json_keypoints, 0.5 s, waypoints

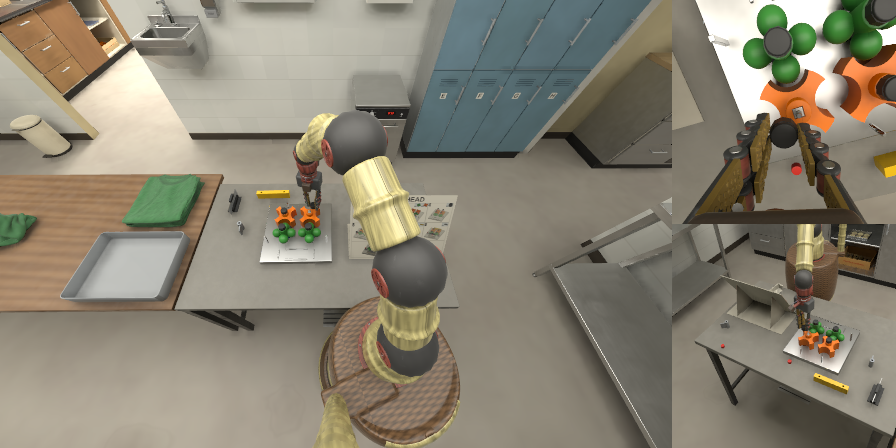R 660 29 955, 0 -1 -100, 57 82 -1, 29. Base. Camera 45 167 1738, 51 -21 -84, -37 -93 0
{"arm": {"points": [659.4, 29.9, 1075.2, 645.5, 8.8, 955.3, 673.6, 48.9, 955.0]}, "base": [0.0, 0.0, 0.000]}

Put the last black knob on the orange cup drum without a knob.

{"arm": {"points": [659.6, 47.8, 1064.2, 650.7, 29.7, 944.2, 668.8, 65.9, 944.2]}, "base": [0.0, -0.1, 0.000]}
